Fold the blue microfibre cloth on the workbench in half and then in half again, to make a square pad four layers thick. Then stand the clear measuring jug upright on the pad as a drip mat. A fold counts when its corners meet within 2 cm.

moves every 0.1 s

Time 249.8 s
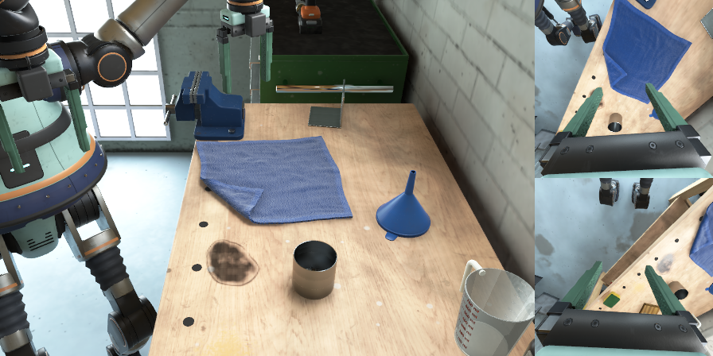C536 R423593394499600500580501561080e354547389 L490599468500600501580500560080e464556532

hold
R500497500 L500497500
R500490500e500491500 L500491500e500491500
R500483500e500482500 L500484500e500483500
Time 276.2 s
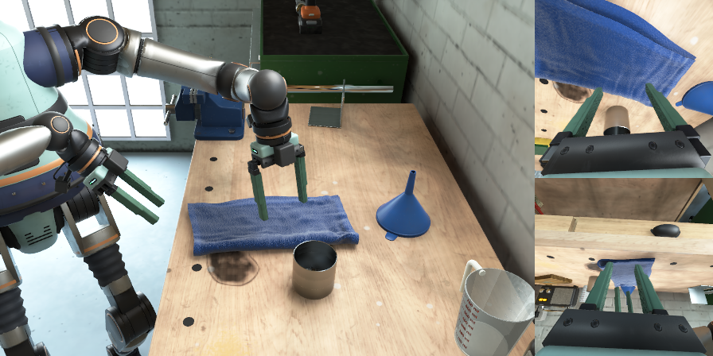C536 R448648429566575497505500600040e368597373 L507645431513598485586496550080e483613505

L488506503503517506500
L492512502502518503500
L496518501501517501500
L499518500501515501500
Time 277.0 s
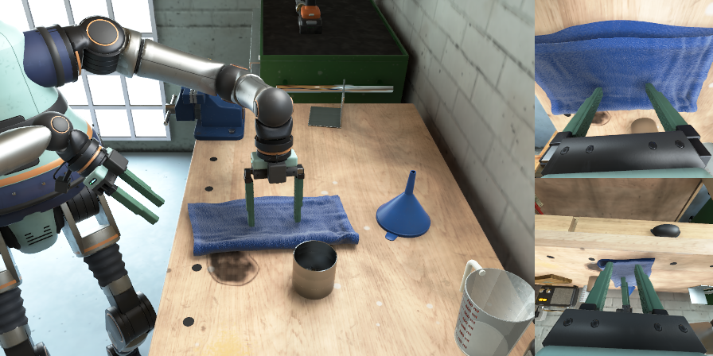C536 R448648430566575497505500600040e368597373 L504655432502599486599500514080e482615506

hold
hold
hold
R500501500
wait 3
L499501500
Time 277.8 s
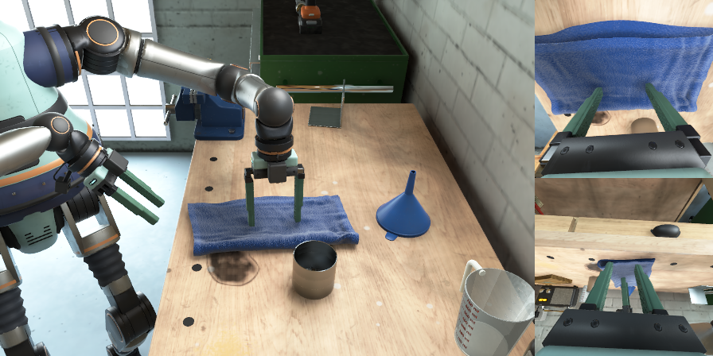C536 R448648429566575497505500600040e368597373 L504654432502599486599500514080e482615506

L498503500
L497504500
L496504500
L496505500
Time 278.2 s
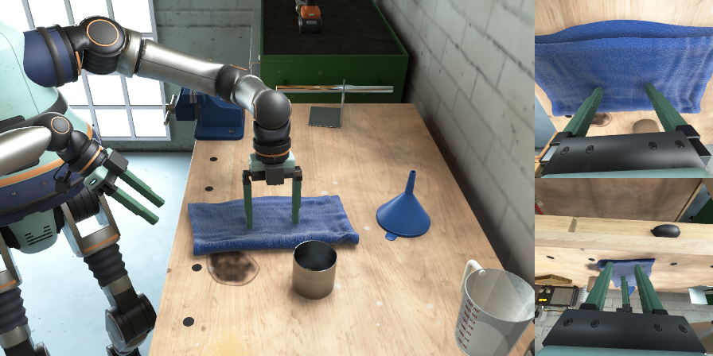C536 R448648429566575497505500600040e368597373 L502656432502599486599500514080e482616507

L497505500
L499505500
L500505500
L500506500
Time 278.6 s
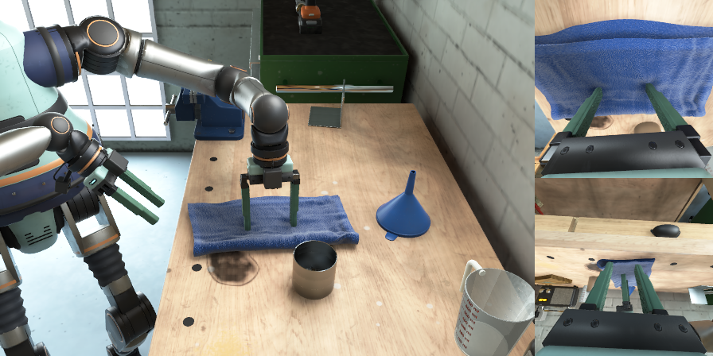C536 R448648430566575497505500600040e368597373 L502658432502599486599500514080e481616507

L500507500
L500500500
hold
hold
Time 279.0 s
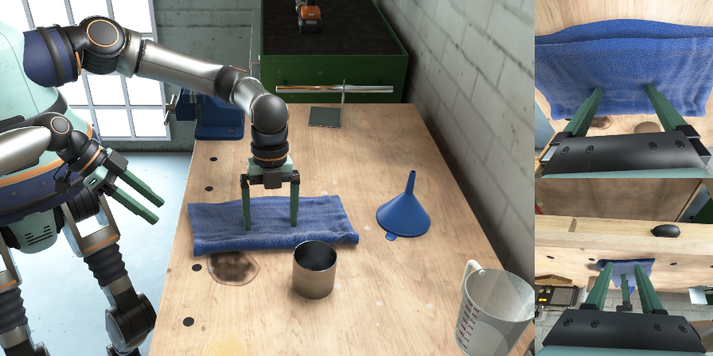C536 R448648430567575497505500600040e368597373 L502658432502599486599500514080e481616507

hold
hold
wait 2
L499501500500497500500
L499502500500493500500
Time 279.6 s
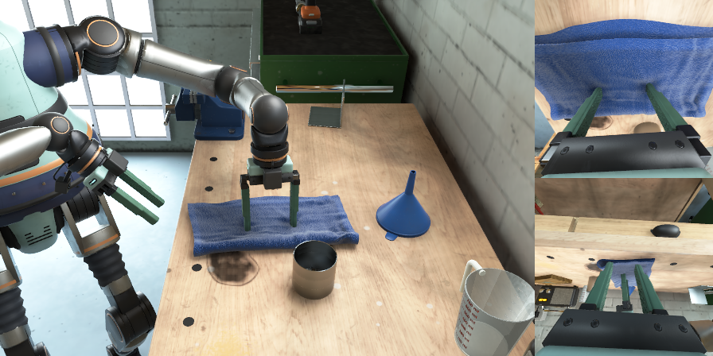C536 R448648430566575497505500600040e368597373 L502658432502599486599500516080e481616507

L498502500500488500500
L497501500500485500500
L497502499501483500500
L497502499501482500500
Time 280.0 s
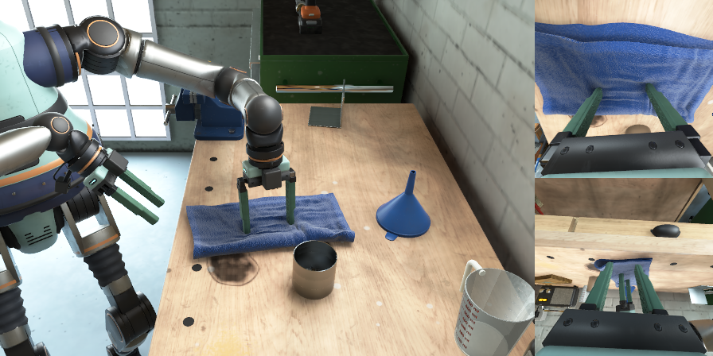C536 R448648430566575497505500600040e368597373 L501658432505599487595500532080e481617507

L496502499500482501500
L496502500500482501500
L495501500500482500500
L493502500500482500500
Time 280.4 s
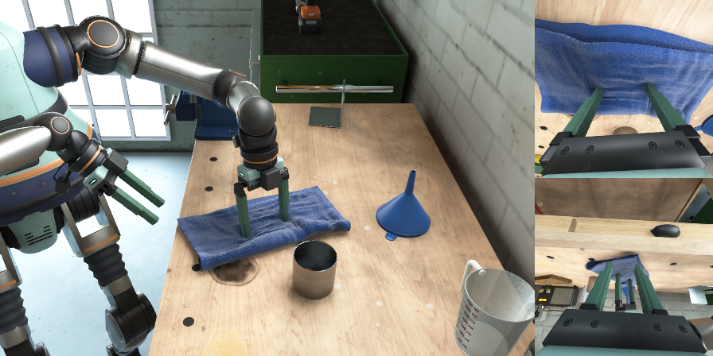C536 R448648430566575497505500600040e368597373 L499658432508599489581500559080e480619506

L491502499500482500500
L490502499500481500500
L489502500500481501500
L490502500500482501500
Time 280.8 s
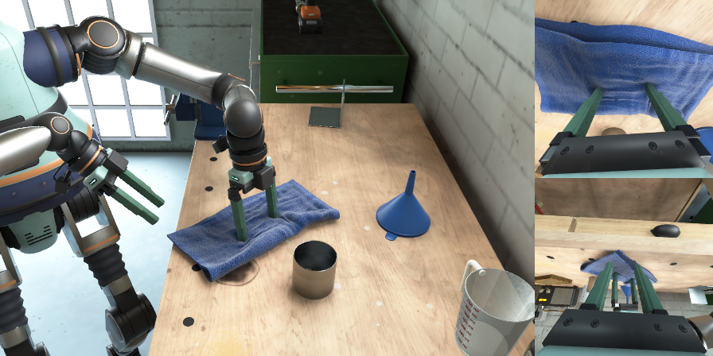C536 R448648430566575497505500600040e368597373 L495658432511599491562500578080e480621505

L490502499501482500500
L489501499501482500500
L489501500500482501500
L490502500500482501500
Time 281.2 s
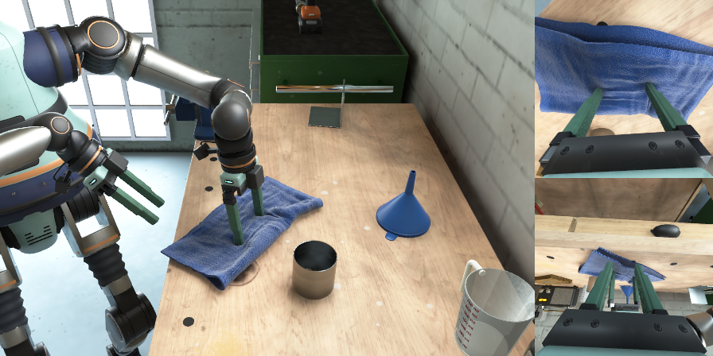C536 R448648429566575497505500600040e368597373 L491658432513599495539500592080e479623502

L490502500500482500500
L489501499500482500500
L489502499500482500500
L489502500501482501500
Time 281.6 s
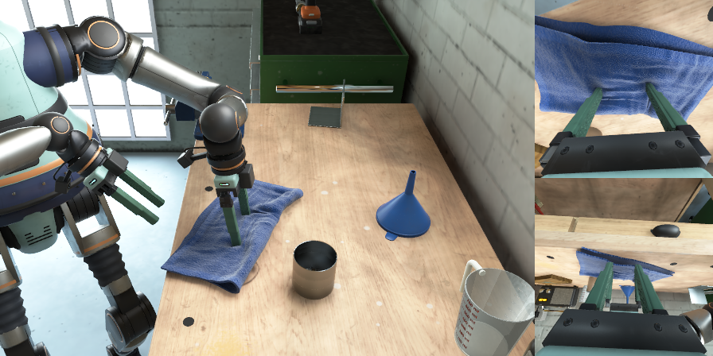C536 R448648430566575497505500600040e368597373 L487658432514599498513500599080e477626499

L489502500500482501500
L490502500500483500500
L490501500500486500500
L492502499501491500500
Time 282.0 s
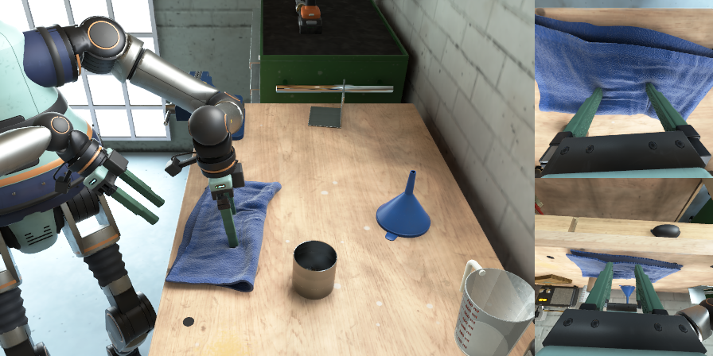C536 R448648430566575497505500600040e368597373 L483658432514599501491500600080e476628496

L494502500501498501500
L496501500500505501500
L498501500500509500500
L499502501500511500500
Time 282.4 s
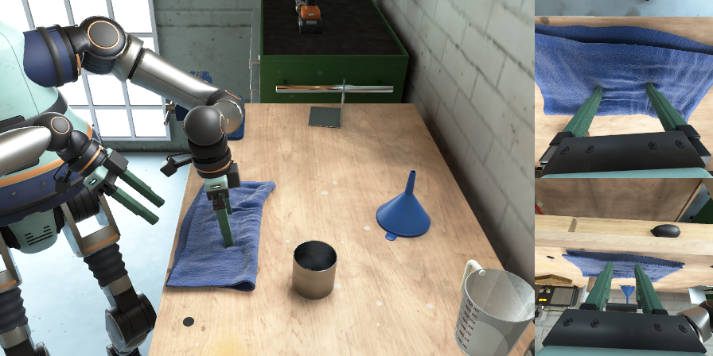C536 R448648430566575497505500600040e368597373 L481658431514599501491500600080e477627497

L500502501500508501500
hold
hold
hold
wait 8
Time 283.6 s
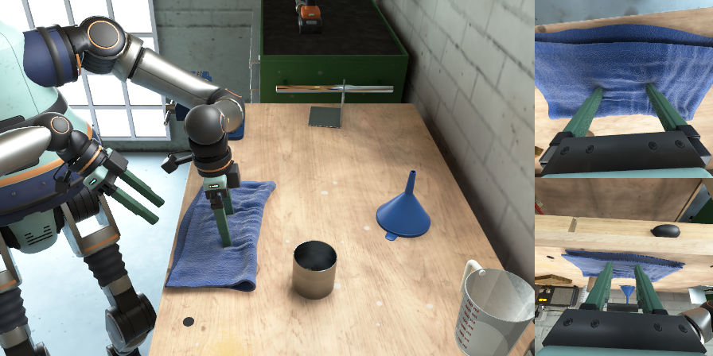C536 R448648430566575497505500600040e368597373 L481658431513599500500500600080e477626498

hold
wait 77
R515500500500501500500 L504494498500502499496e505491499
R530500499500503500500 L509487495500503497490e509483497
R538502499500503500500 L518487492500505495490e509480496
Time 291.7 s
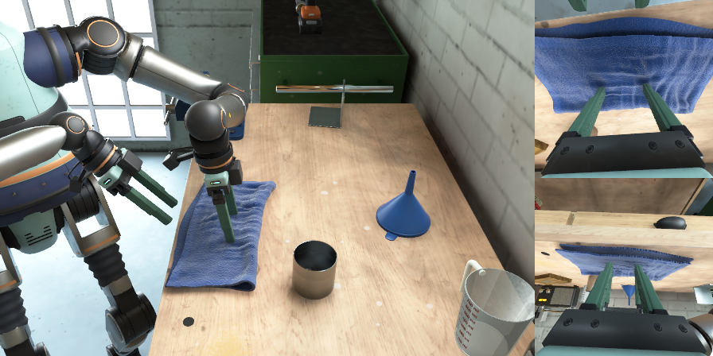C536 R457648429566575495507500600040e371597376 L484655430516599500503500600069e479623497

R538506499500503499500 L522491489500507494470e508481496
R528511499500503499500 L519499490500506495500e506486499
R516514499 L512505494500504497500e503493500
R506509500 L505504497
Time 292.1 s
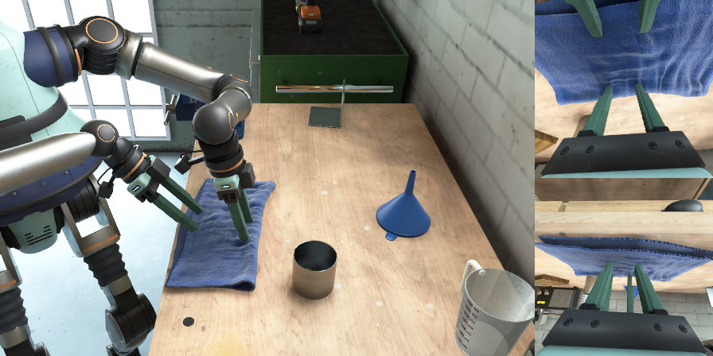C536 R467653429566574493511500599040e377600383 L491655427522598499511499599041e481617496

hold
L500500499
hold
R500501499 L500501500
R500502499 L500503500
R500504498 L500504500e501498503
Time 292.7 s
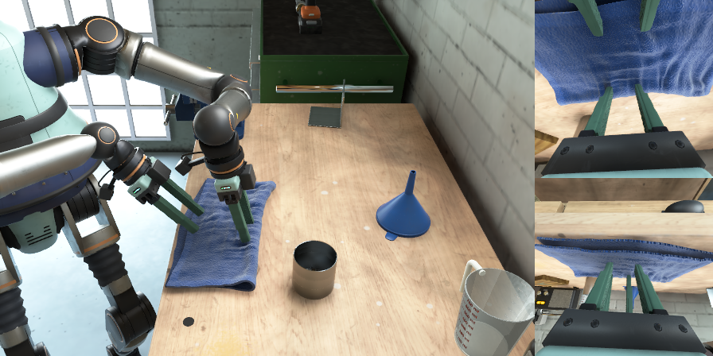C536 R467653429567574493510500599040e377600383 L491655426522597498511499599040e481617496

R500505497 L500505500e502495504
R499506497 L500505500e502495503
R499506498 L500505500e501498502
R500506499 L500506501e500500502
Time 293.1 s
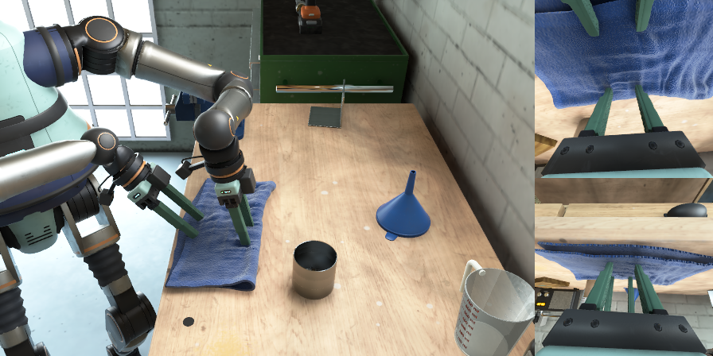C536 R467656428567574493510500599040e376602383 L491657426522597498511499599040e482615497

R500505500 L500506500
R500506501 L500507500
R500499500 L500500500
hold
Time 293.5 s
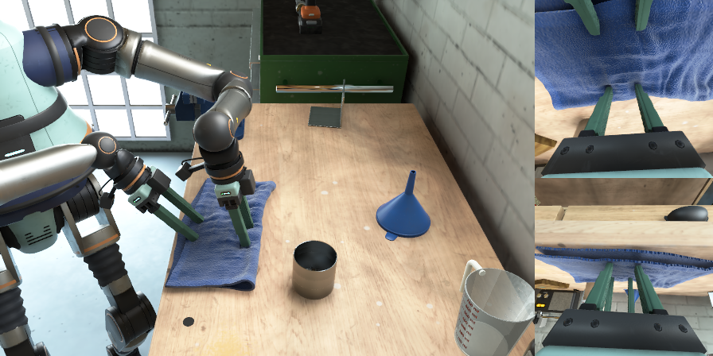C536 R466657428567574493510500599040e376602383 L491658426522597498511500599041e482615497

hold
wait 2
R501500500
hold
R500502501 L500502501500500499500
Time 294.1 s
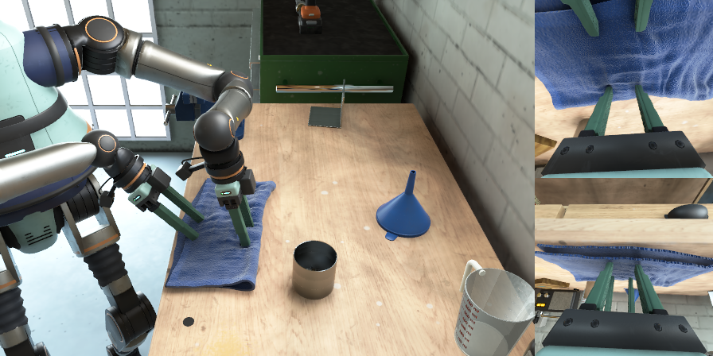C536 R467657427567574493510500599040e376602383 L491658426522597498511499599040e482615497

R500503501500500499500 L500503500
R500504500 L500503500500500499500
R500504499
R501504500500500499500 L501503501
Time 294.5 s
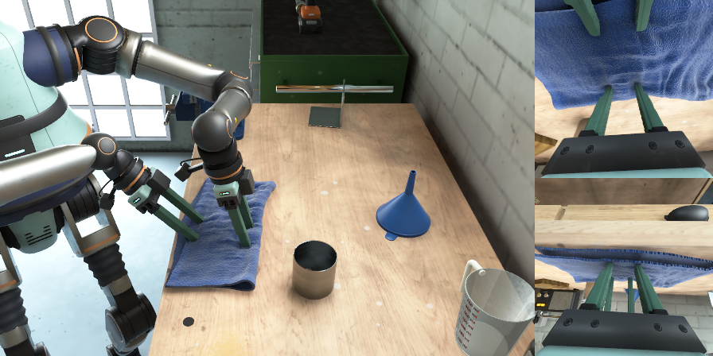C536 R467658428567573493510500599040e376603383 L491658426524597498511500599040e482615497

R501504500500500499490 L501503501500500499490
R500503500500500499490 L501503500500500499490
R500503500500500500490 L501504500500500499490
R500503500500500500490
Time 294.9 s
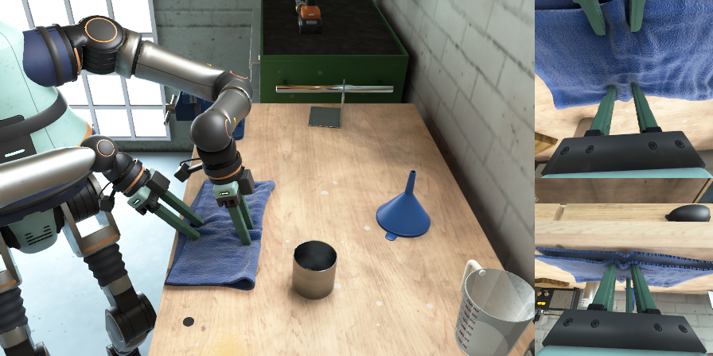C536 R467658428569572493510500599028e375604383 L491658426525597497511500599027e482616497

R501503500500500500490 L500503501501500499490
R501504500501500500493
R500503500501500500491 L500503500500501499491
R500503499500500500493 L501504500500501500491
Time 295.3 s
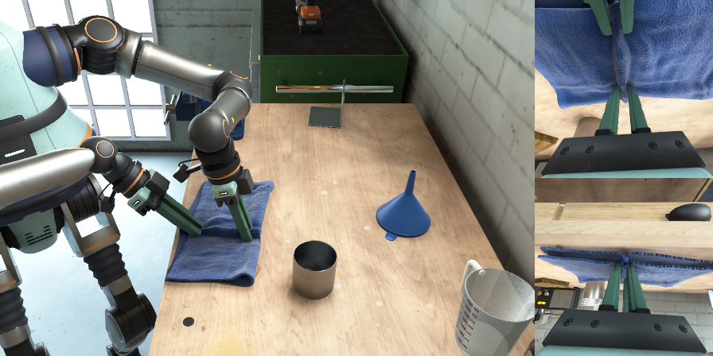C536 R467658428570571493510500599010e375604383 L491658426527596497511500599010e482616497

R500504500500500500495 L501504501500500500495
L501504501500499499495
R500503500500500500500
L501504500501500500500
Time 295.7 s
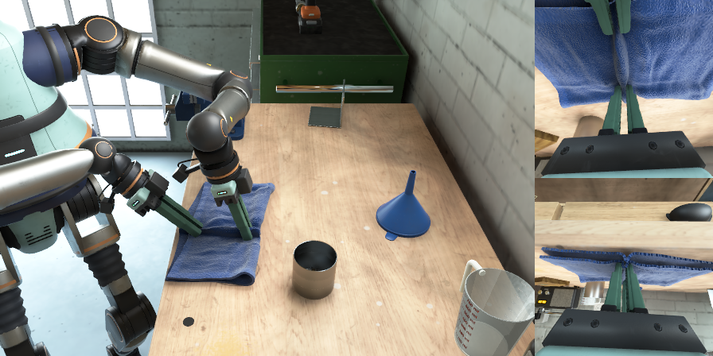C536 R467658428571570492510500599007e375604382 L491658426528596497511500599008e482616498

hold
hold
R500492498 L500493498
R500480496 L500481496
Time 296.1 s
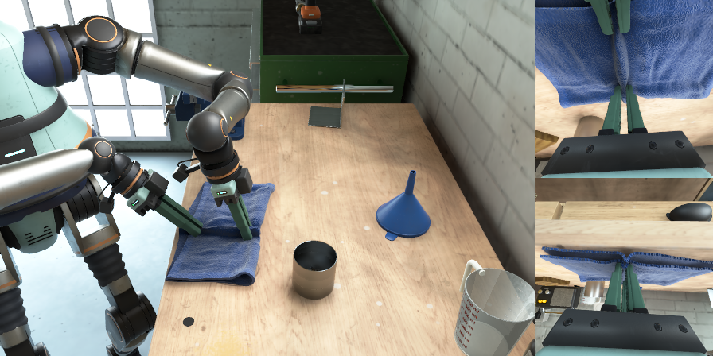C536 R467657427571570493510500599007e375604382 L491657426528596498511499599008e482615497

R500468493 L500468493e506480490
R499460492 L499458491e509467488
R499456489 L499456488500500500500e508462486
R499456485 L499456485e505461483
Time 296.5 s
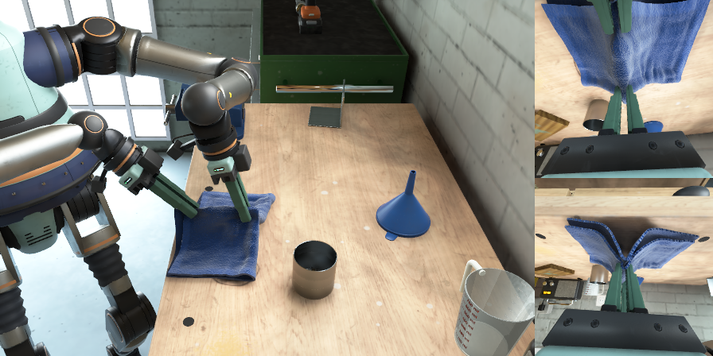C536 R467644425570571493510500599007e373594379 L491643423528596497511499599008e485604492

R498457482 L498456482e502461481
R497458480 L497458480
R498460478 L497460478
R499463476e494489495 L498463476e493453481
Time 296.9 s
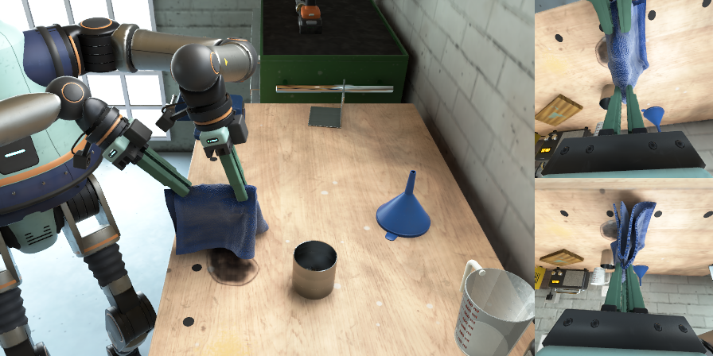C536 R466625416570571493510500599007e369584374 L490624415528596498511499599008e484590481

R498471473e486490490 L497471473e491449484
R496480470500500499500 L498478471e487464478
R497488465 L496489466e484477471
R497496465 L497496465
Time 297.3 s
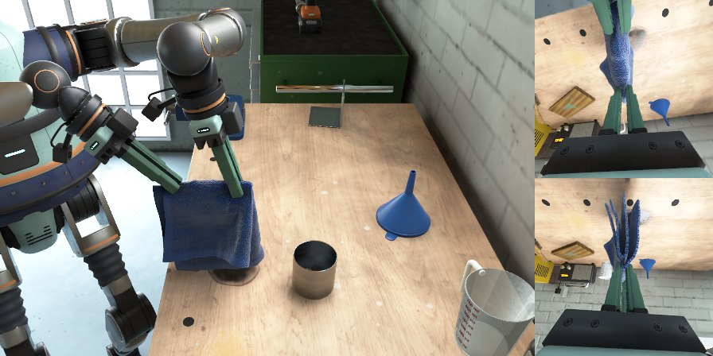C536 R464613402570571493510500599007e362581369 L488613401528596498511499599008e479573471

R497499469 L497499469
R498501476 L498500475
R499501486 L499501486
hold
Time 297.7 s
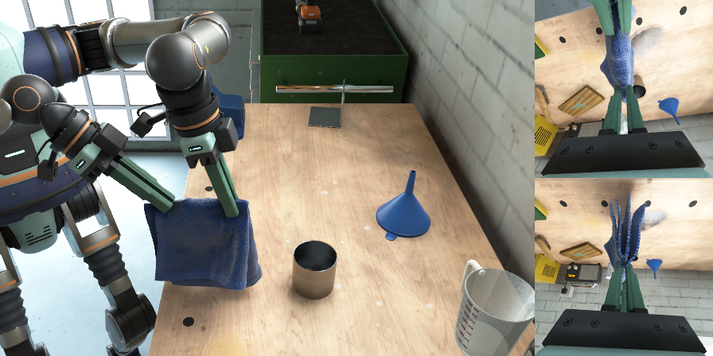C536 R463613392570571493510500599007e357582366 L487612390528596498511499599008e473572461

R500500500 L500500500499500500500
hold
hold
hold
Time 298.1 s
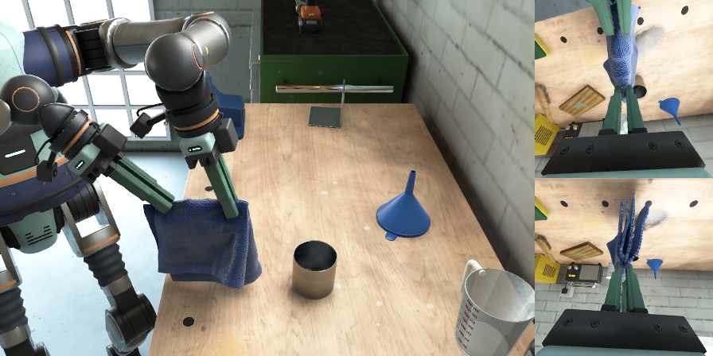C536 R463613392570571493510500599007e357582366 L487612390528596497511500599008e473572461

hold
hold
hold
hold
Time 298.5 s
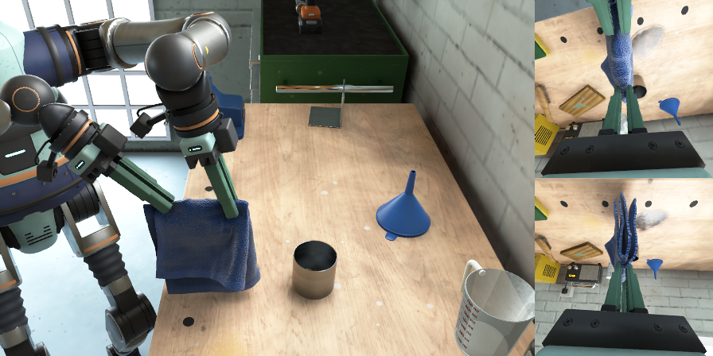C536 R463613392570571493510500599007e357582366 L487612390528596497511500599008e473572461

hold
hold
hold
hold
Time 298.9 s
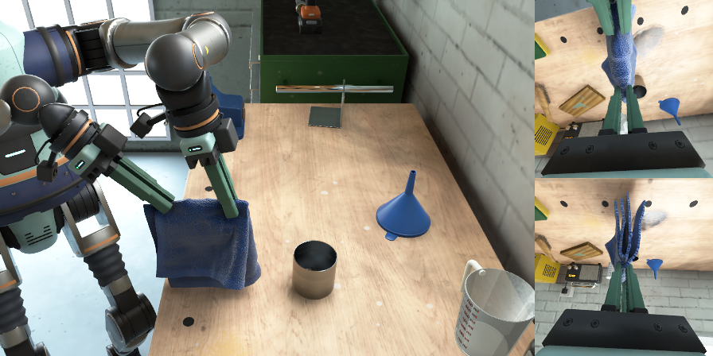C536 R463613392570571493510500599007e357582366 L487612390528596497511500599008e473572461

hold
hold
hold
hold
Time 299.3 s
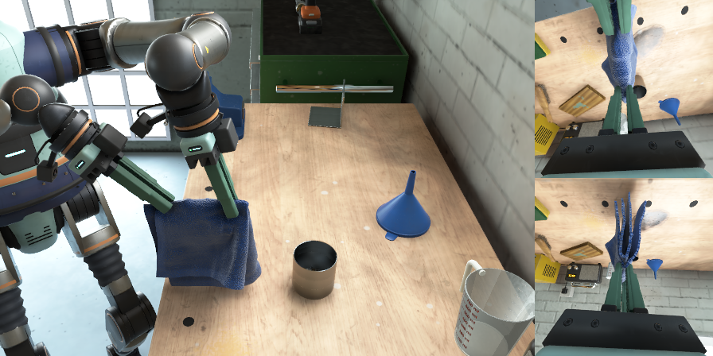C536 R463613392570571493510500599007e357582366 L487612390528596497511500599008e473572461

hold
hold
hold
hold
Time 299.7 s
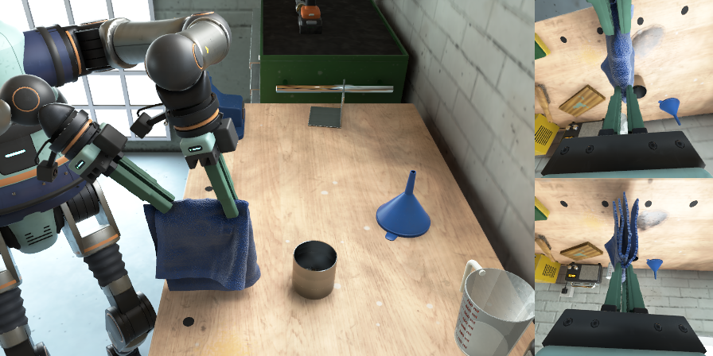C536 R463613392570571493510500599007e357582366 L487612390528596497511500599008e473572461

hold
hold
hold
hold
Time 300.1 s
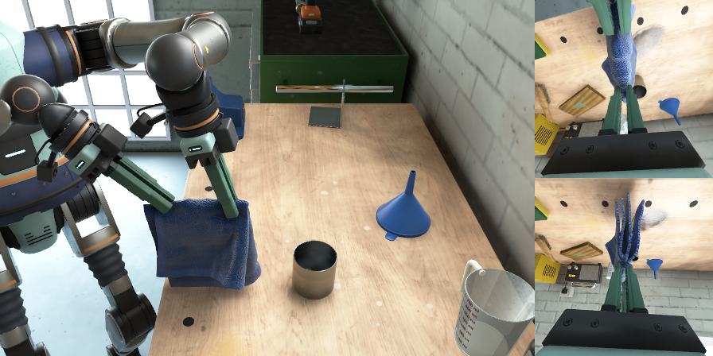C536 R463613392570571493510500599007e357582366 L487612390528596497511500599008e473572461

hold
hold
hold
hold
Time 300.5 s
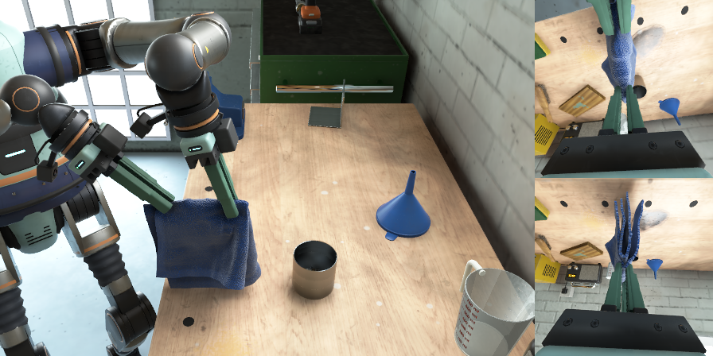C536 R463613392570571493510500599007e357582366 L487612390528596497511500599008e473572461

hold
hold
hold
hold
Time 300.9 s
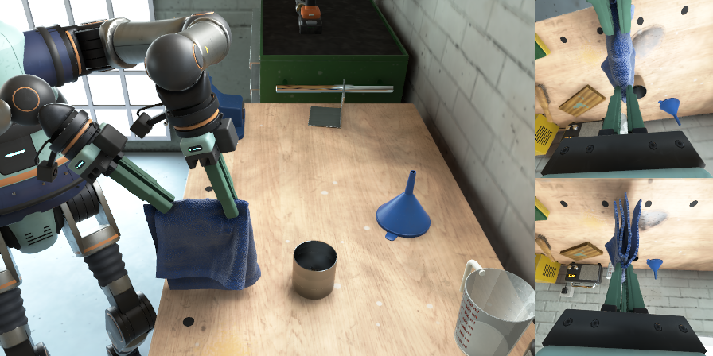C536 R463613392570571493510500599007e357582366 L487612390528596497511500599008e473572461

hold
hold
hold
hold
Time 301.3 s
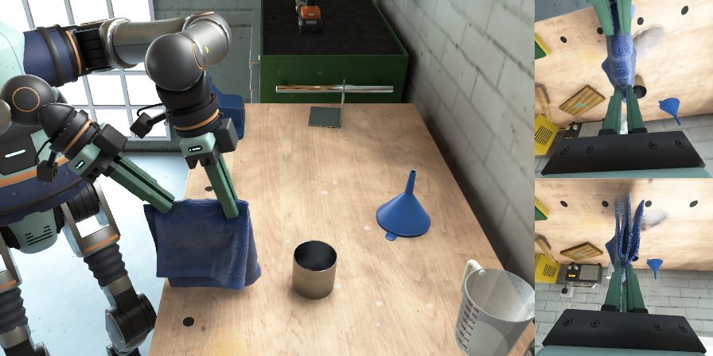C536 R463613392570571493510500599007e357582366 L487612390528596497511500599008e473572461

hold
hold
hold
R500508501 L500508501
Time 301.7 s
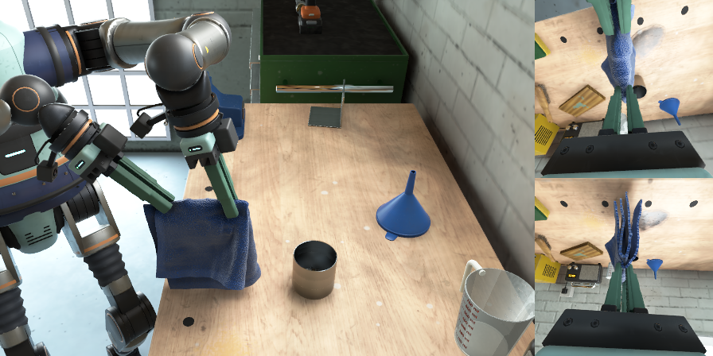C536 R463613392570571493510500599007e357582366 L487612390528596497511500599008e473572461

R500516503499501500500 L500516503
R501520507 L501520507500501500500
R502518514500501499500 L502518513
R502514522 L503513522
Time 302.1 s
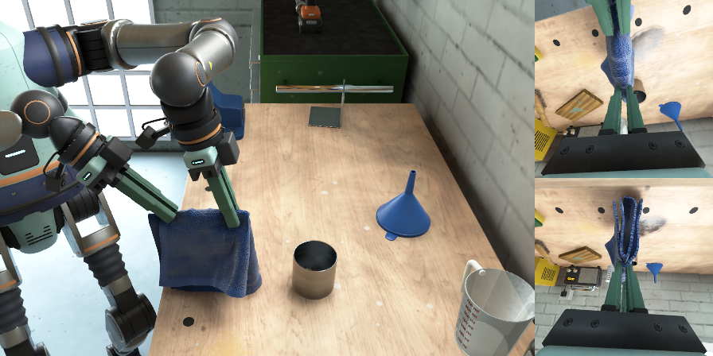C536 R464620395571570492511500599007e359586367 L488620394528596497512500599008e477576465

R502509529 L503508528
R503507532 L503507531500500500500
R503509531 L503509530e511502530
R502514526500499500500 L503514527500499500500
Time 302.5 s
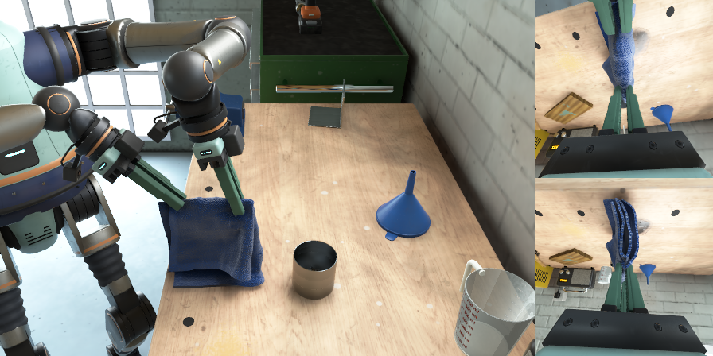C536 R465624408571570491512500599007e365587371 L489624406528596496512500599008e482578478

R502520521500498500500 L502519524500497500500
R502523519500498500500 L502523521
R502523520500498500500 L502523521501498500500
R501524521 L502524522
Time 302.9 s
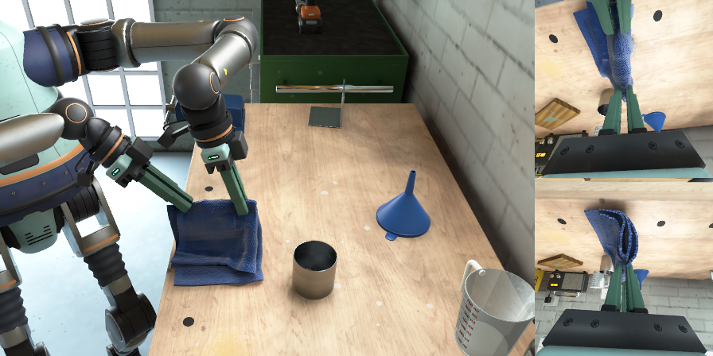C536 R466634417571570493509501600007e369591374 L490633416528596498509500600008e485582488

R502523520500499500500 L502523521500499500500
R502523521 L502523521
R502523520500499501500 L503523521500499500500
R502523520 L502523521
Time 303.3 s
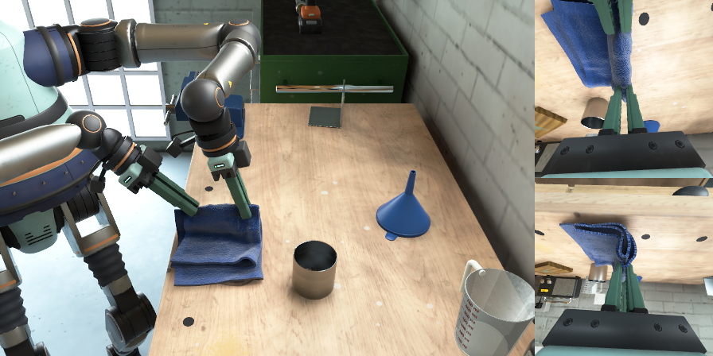C536 R467644426571570494508501600007e374597379 L491643425528596498508500600008e486587497

R502523520500499500500 L502523521
R501521519 L502521519500499500500
R501517516 L502517516
R501510509500499500500 L501510509
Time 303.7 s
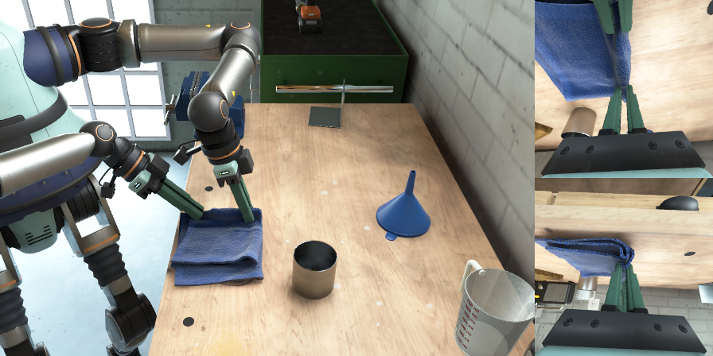C536 R468653434571570494507501600007e377602385 L492652433528596498507500600008e486590505

hold
hold
L500500500
hold
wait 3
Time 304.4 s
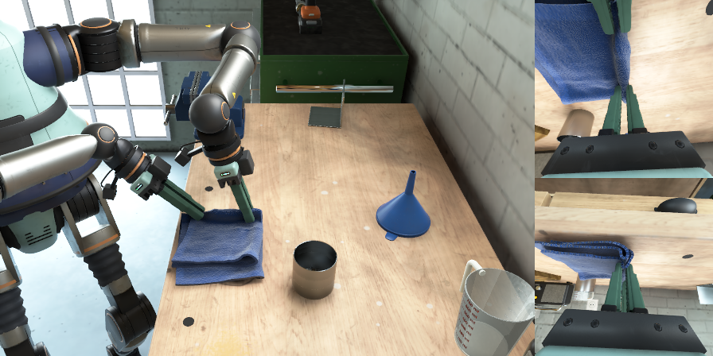C536 R468654434571570495506501600007e378603385 L492653434528596498507500600008e486591506

R500499499 L500498499
R499491495500501500500 L499491494
R498482490e499496497 L499483489e501491489
R498476486501502500500e494489490 L499476485501501500500
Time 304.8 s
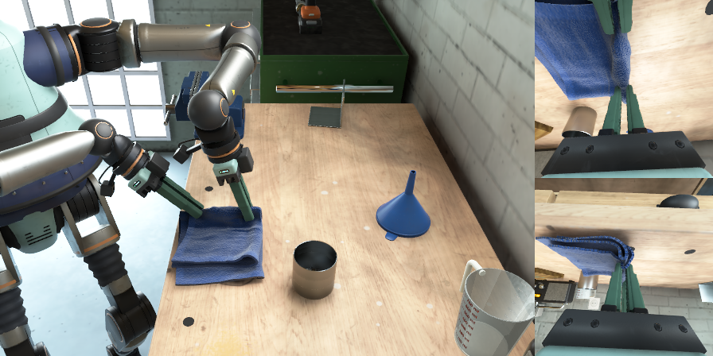C536 R467651433571570494507501600007e377601384 L492651433528596498507500600008e486589503

R498474485501502500500e494486490 L499473483501502500500
R498473484500502500500 L498472482500502501500
R498473483 L498473482500502501500
R498475481500502500500 L498475480
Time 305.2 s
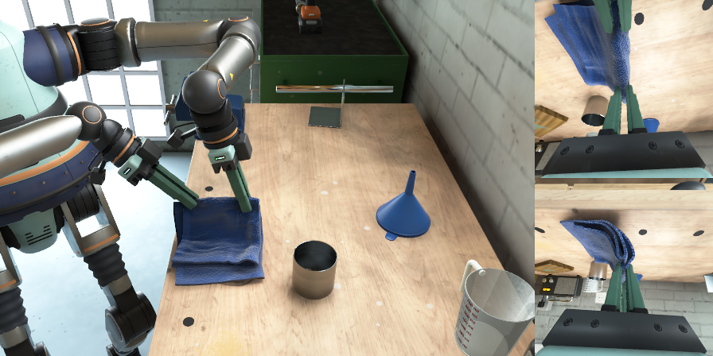C536 R466638426571570493510500600007e374595379 L491638424527596498510499599008e486584496

R498477478 L498477477500501499500
R497478477500502500500 L498478475500502499500
R497478477 L498478475
R498480479500501500500 L498479477500501500500
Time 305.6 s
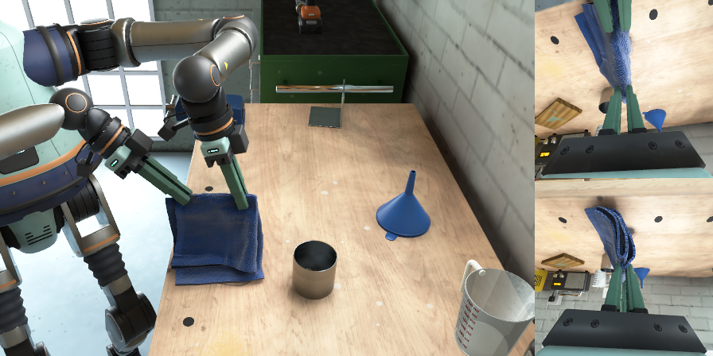C536 R465628416571570491512500599007e369589374 L490628414528596498512499599008e485580485

R498482483500501500500 L498482482499502500500
R499489496 L500490496
R501496509500501500500 L502497509
R502502517 L502502516
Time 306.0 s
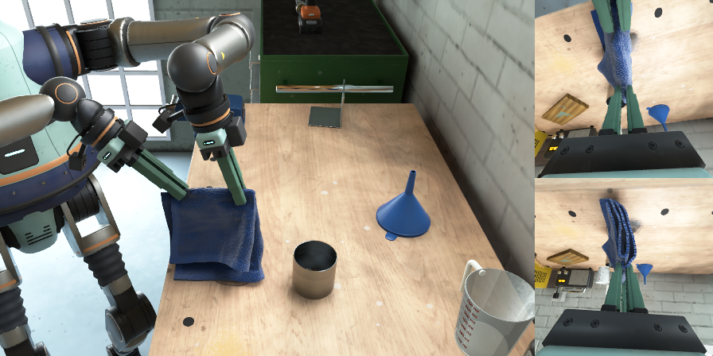C536 R465623413571570491513500599007e368586374 L490623412528596496514500599008e484579483

R502504516 L502503516
R501502510 L501502510
hold
hold
